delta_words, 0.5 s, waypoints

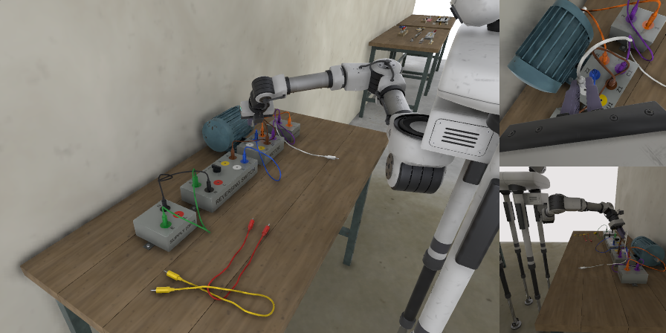R 11 489 1130, -14 75 64, 98 0 21, 12. Base. Camera 646, 0 52 86, 100 0 0

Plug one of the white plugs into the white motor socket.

R left 9 down 55 near 1 tipaway 3 ccw 2 tipleft 1 close 12 B500500500
